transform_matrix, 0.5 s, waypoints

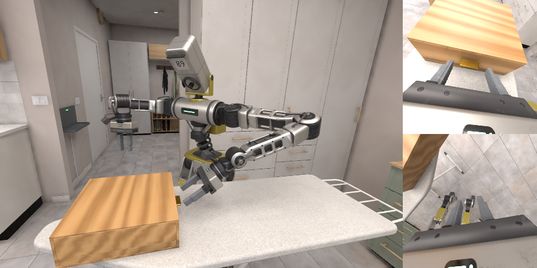R 403 -117 1024, 5 7 -100, 38 -92 -4, 35. L 403 263 956, 65 -50 -58, -61 -79 0, 75. Base. Camera 789 643 1310, -74 -62 -26, -64 77 2
right matrix: 0.922 0.384 0.050 0.403 0.380 -0.923 0.065 -0.117 0.071 -0.041 -0.997 1.024; gripper: 0.035
left matrix: 0.458 -0.610 0.647 0.403 -0.350 -0.793 -0.499 0.263 0.817 0.002 -0.576 0.956; gripper: 0.075
base: 0.000 0.000 0.000

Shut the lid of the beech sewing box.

left matrix: 0.534 -0.614 0.582 0.394 -0.413 -0.790 -0.454 0.273 0.738 0.002 -0.675 0.993; gripper: 0.110
